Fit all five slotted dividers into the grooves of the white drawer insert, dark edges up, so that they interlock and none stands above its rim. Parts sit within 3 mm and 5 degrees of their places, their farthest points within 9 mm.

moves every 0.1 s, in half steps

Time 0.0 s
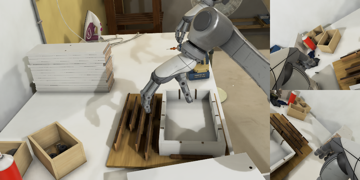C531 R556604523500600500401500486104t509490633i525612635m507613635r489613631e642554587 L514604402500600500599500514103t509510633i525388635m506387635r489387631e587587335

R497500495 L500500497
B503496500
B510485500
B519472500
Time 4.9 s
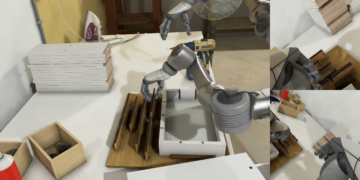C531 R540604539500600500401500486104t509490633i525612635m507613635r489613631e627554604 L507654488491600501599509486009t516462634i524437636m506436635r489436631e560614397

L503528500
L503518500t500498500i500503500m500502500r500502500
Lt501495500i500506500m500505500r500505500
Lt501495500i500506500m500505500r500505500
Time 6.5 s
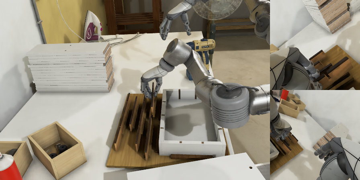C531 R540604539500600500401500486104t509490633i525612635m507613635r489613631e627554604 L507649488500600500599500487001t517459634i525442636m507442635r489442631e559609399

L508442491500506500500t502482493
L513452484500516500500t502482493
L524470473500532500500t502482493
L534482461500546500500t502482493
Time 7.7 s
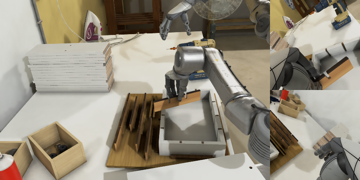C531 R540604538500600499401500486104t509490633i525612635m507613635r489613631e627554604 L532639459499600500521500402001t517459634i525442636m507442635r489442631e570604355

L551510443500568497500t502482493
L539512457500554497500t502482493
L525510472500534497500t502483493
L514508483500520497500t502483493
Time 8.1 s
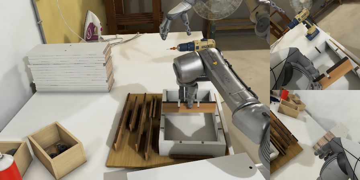C531 R540604538500600500401500486104t509490633i525612635m507613635r489613631e627554604 L540641450499600501483500401001t517459634i525442636m507442635r489442631e574605350

L508504491t502482494
Lt502482494
Lt502482494
L503498500t502482493
Lt502482493i498511495
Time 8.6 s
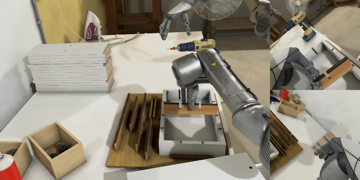C531 R540604538500600500401500486104t509490633i525612635m507613635r489613631e627554604 L541642449500600500479500402001t517459634i525442636m507442635r489442631e574606350

Lt502482493
L504498498t502483494
Lt502483494
Lt502483494i497511496
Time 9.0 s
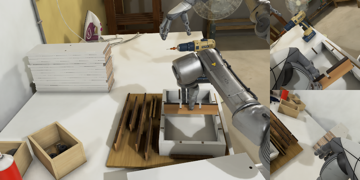C531 R540604538500600500401500486104t509490633i525612635m507613635r489613631e627554604 L541642449500600500479500402001t517459634i526442635m507442635r489442631e574606350

Lt502483494
Lt502482494
Lt502482494
Lt502482493
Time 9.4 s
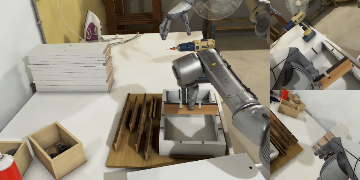C531 R540604538500600500401500486104t509490633i525612635m507613635r489613631e627554604 L541642449500600500479500402001t517459634i524441636m507442635r489442631e574606350

L501496498t502483493
L500498500503496500500t502483493
L499502502506494499500t501483493
L500510500t501483494
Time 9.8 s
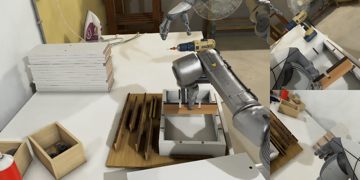C531 R540604539500600500401500486104t509490633i525612635m507613635r489613631e627554604 L541642450501600502481502402001t517459634i524442636m507442635r489442631e574606349

L501516498t501483494
L503516500t501483494e503506497
L503510500t501482494
L504504498t501482494
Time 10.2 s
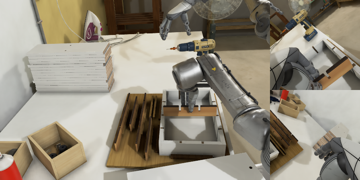C531 R540604538500600500401500486104t509490633i525612635m507613635r489613631e627554604 L541645450501600503482503402001t517459634i524442636m507442635r489442631e575608349

L507506498t501482494
L507508498t501483494
L507512498t501483494
L507512498t501482493
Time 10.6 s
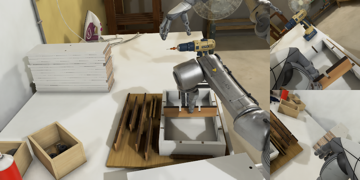C531 R540604539500600500401500486104t509490633i525612635m507613635r489613631e627554604 L541646450500600503482503402001t517459634i524442636m507442635r489442631e575608349

Lt501482494
Lt501483494
Lt501483494
Lt501482494
L507502498502500501500t501482494
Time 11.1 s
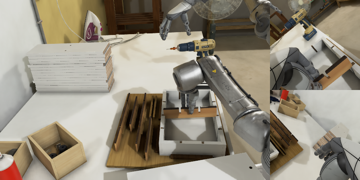C531 R540604538500600500401500486104t509490633i525612635m507613635r489613631e627554604 L541647450500600503482503402001t517459635i524442636m507442635r489442631e575609349

L504500498t501482494
L503500497500500503500t501482493
L500498497501500506500t501482493
L500502497t501482493
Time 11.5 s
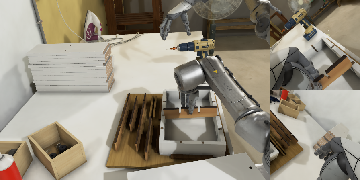C531 R540604538500600500401500486104t509490633i525612635m507613635r489613631e627554604 L541647450498600503482503402001t517459634i524442636m507441635r489442631e575609348

L500508497t501483493r500503499
L501510498t501483494
L501508498t501483494
Lt501483494
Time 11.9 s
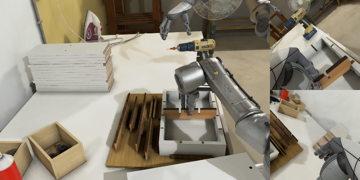C531 R540604538500600500401500486104t509490633i525612635m507613635r489613631e627554604 L541648450498600504482503402001t517459634i524442636m507442635r489443631e576610348

Lt501482494
Lt501482494
L501504498t502473488i497516493m499506497r500504498
L504506498t504464482i496521490m499509496r500505498
L504512498t504463481m499509495
L504518498t504463481i496522489
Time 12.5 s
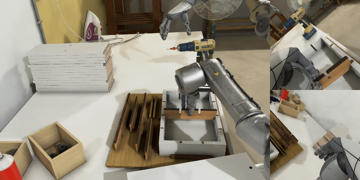C531 R540604538500600500401500486104t509490633i525612635m507613635r489613631e627554604 L541649450497600504482503402000t517458634i525442636m506442635r488443631e576610348

L504522498t504463481
L504524498t504463481
L504524498t504463481
L504524498t504463481
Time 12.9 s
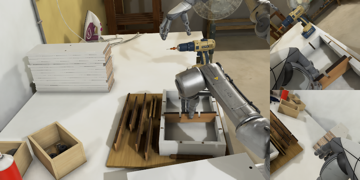C531 R540604538500600500401500486104t509490633i525612635m507613635r489613631e627554604 L541653450497600504482503402000t517458634i525442636m506442635r488443631e576613348

L504522498t503463481r501506498
L503520500t503463481
L503516500t503463481
Lt503463481
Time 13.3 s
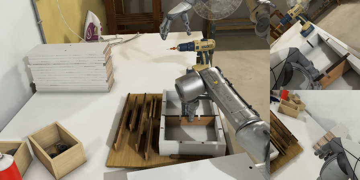C531 R540604538500600500401500486104t509490633i525612635m507613635r489613631e627554604 L541656450498600504482503402000t517458634i525442636m506442635r489443631e577615348

Lt503463481m500508496
Lt503463481
Lt503463481
L503502497t501480492i498511495m500504498r500503499
L503498497t500500501i500501500m499500500r500501500
Lt500501500i500499500m500499500r500499500
hold
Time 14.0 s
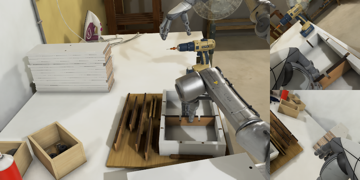C531 R540604539500600500401500486104t509490633i525612635m507613635r489613631e627554604 L541656450497600504482503402003t517461635i525441636m505441635r489442632e577615348

L503494497t500500499i500499500m500499500r500499500
L503488500m500499500r500498500
L503474500t500502499i499497499m500497499r500496500
L503458500498500499500t500503499
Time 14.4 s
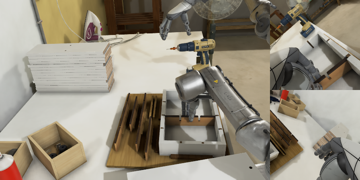C531 R540604538500600500401500486104t509490633i525612635m507613635r489613631e627554604 L541654450498600504482503402006t517462634i525439636m506439635r489440632e577614348

L497448500495498496500t500502500i500498500m500499500r500498500
L490450502494492495500t500500501i500498501m500500501r500498500
L478460505495482496500i500499500m501499501
L459474506498470499500
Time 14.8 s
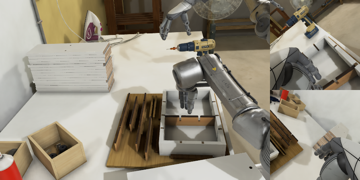C531 R540604539500600500401500486104t509490633i525612635m507613635r489613631e627554604 L539645450500600500488500401009t516463635i525437636m506438635r489437632e574607350

L438488510500456500500
L418496516500442500500r499500500e485488522
L402498519499430502500
L393498522500424503500
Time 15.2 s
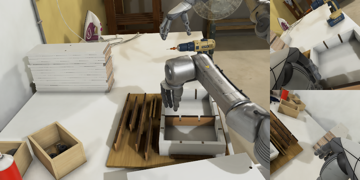C531 R540604538500600500401500486104t509490633i525612635m507613635r489613631e627554604 L523644453501600499526499403010t516463635i525436635m507437635r488436632e571604354

L390498522500420503500
L390500522500420503500
L389500523499420504500
L389500523499420504500
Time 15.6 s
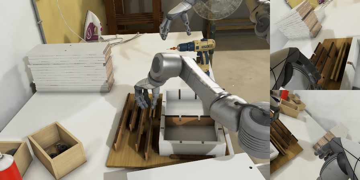C531 R540604538500600500401500486104t509490633i525612635m507613635r489613631e627554604 L503643457502600500568498427010t516463635i525436635m507437635r488436632e565604366

L396506521499424504500
L405514519499430504500
L422522514499442504500i500501500
L443528510499458504500
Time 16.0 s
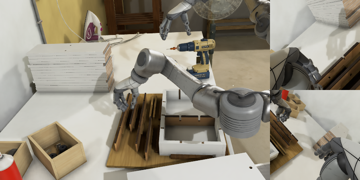C531 R540604539500600500401500486104t509490633i525612635m507613635r489613631e627554604 L480646462502600500596498473009t516463635i525437635m507437635r488436632e560605385

L465528505499472504500
L483520502499486504500
L494512498500494503500
hold
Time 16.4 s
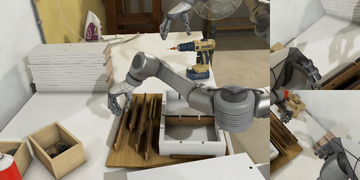C531 R540604538500600500401500486104t509490633i525612635m507613635r489613631e627554604 L475651463501600500599499486009t516463635i525437635m507437635r488436632e559608392

L503500500
L503498500
hold
L501502498
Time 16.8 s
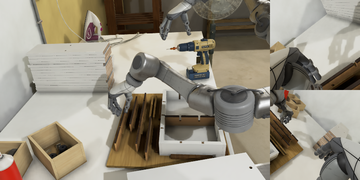C531 R540604539500600500401500486104t509490633i525612635m507613635r489613631e627554604 L474651463500600500599500486009t516463635i525437635m507437635r488436632e559608392

L501508498
L504518498
L504528498
L503530500e502514507
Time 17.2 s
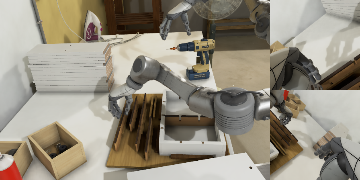C531 R540604539500600500401500486104t509490633i525612635m507613635r489613631e627554604 L475655463500600500599500486009t516463635i525437635m507437635r488436632e559610392

L501524498e502506504
L503514497t501495500i500503500m500503500r500505500e499508507
Lt501494500i500504500m500505500r500506500e499508507
Lt501494500i500505500m500505500r500506499
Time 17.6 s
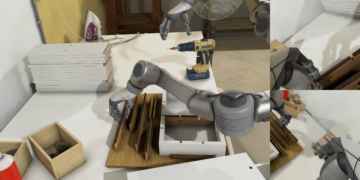C531 R540604538500600500401500486104t509490633i525612635m507613635r489613631e627554604 L474658463500600500599500486004t517460635i525439635m507439635r488440632e560612392

Lt500499499i500505500m500503500r500501499
Lt501491497i500503499m500501499r500502499
Lt502484494i499505497m500502498
Lt502479492i498507496m499504497r501502499
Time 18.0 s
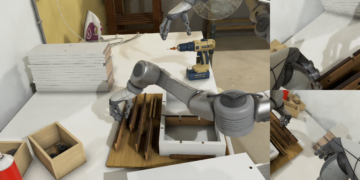C531 R540604539500600500401500486104t509490633i525612635m507613635r489613631e627554604 L474658463500600500599500486002t517459635i525441636m507440635r488441632e560612392

Lt502481493i498508496r501504499
L503488500t502482494
L503474500t502482494m500505498
L501458498t502482494
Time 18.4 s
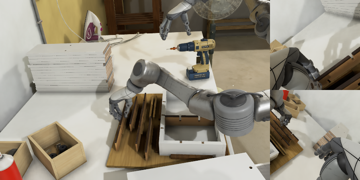C531 R540604538500600500401500486104t509490633i525612635m507613635r489613631e627554604 L474657463500600500599500486001t517458635i525441635m506440635r489441632e559611392

L503446497t502482493r500505498
L503438497t502483494i499510497
L504434498t501483493i498511496e495460503
L508440499500504500500t501483494
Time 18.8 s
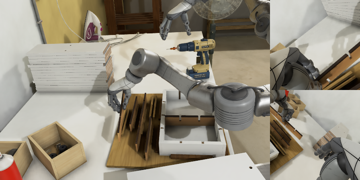C531 R540604538500600500401500486104t509490633i525612635m507613635r489613631e627554604 L474645463500600500599500486001t517457635i525440636m506441635r489443631e559604391

L515450497500514500500t501483494
L527466496500528500500t501483493r500502499
L539480493500544500500t501482493
L556492491500560500500t501483493
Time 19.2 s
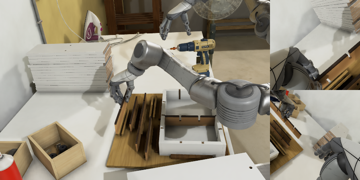C531 R540604539500600499401500486104t509490633i525612635m507613635r489613631e627554604 L479638463500600500595500469001t517458634i524440635m506441635r489443631e559601385

L567496490501574498500t501483494
L576498489501582498500t501483494
L578498489501586498500t501483494m500504498e515496446
L580498490501588498500t501482493i499510496e513500462
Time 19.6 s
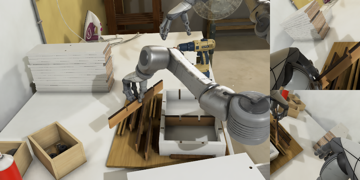C531 R540604538500600500401500486104t509490633i525612635m507613635r489613631e627555604 L493638461499600499565500424001t517458634i524440635m506441635r489443631e563602372

L580496490501590498500t501483493e509504476
L580498490501588498500t501483493e503504490
L580502490500588497500t501483494
L580496490500588497500t501483494
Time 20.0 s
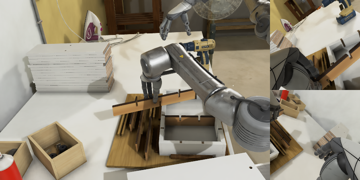C531 R540604538500600500401500486104t509490633i525612635m507613635r489613631e627555604 L509638459499600500509500400001t517458634i525440635m507441635r489443631e564602368

L580498490500588497500t501483494
L577500490500588497500t501482494
L572498491500588497500t501482494
L563498492500588497500t501483493
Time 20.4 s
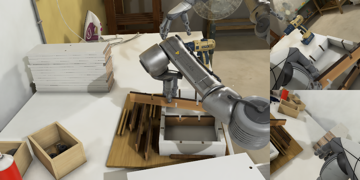C531 R540604538500600500401500486104t509490633i525612635m507613635r489613631e627555604 L524638457499600500450500414001t517458635i525440635m507441635r489443631e563604372

L552498493500590497500t501483493e482494560
L537498496497588497500t501483493e481466565
L521500499498588499500t501483494e480432569
Re496506502 L511502499498586499500t501483494e484418574
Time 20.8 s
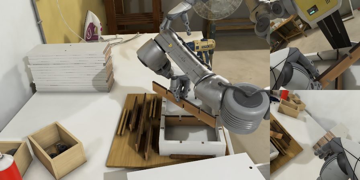C531 R540604538500600500401500486104t509490633i525612635m507613635r489613631e627554604 L532638457500600501409500459001t517458634i525440635m507441635r489443631e560598382

L504502498498584499500t501483494e490420577
L504506498498574499500t501483494m500503499e495436570
L501508498497558500500t501483494e499450558
L501510498499540502500t501483494e499460546
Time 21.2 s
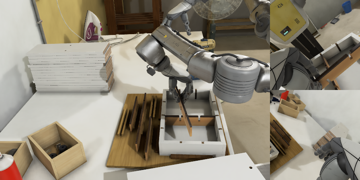C531 R540604539500600500401500486104t509490633i525612635m507613635r489613631e627554604 L532639457501600500400500509001t517458634i525440635m507441635r489443631e558584395

L503508497499526502500t501483494e501472531
L504504498500514500500t501483494
Lt501483494
Lt501483494
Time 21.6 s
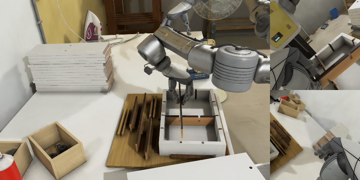C531 R540604538500600500401500486104t509490633i525612635m507613635r489613631e627555604 L532641457500600500402500522001t517458634i525440635m507441635r489443631e558581398

Lt501483494
Lt501483494
Lt501483494
L503498497t501483494e500490510
L501500496499502502500t501483494e501486511
L500504497t501483494e500486516
